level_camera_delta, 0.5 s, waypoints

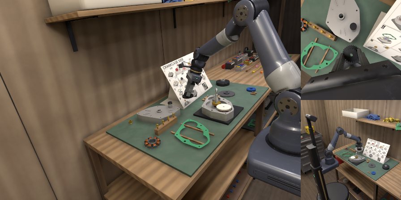R 158 436 1040, -38 92 -3, -5 1 100, 41. Base. Camera 581, -5 40 92, 99 13 0

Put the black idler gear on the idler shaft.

R656490542500466505494 B500500500
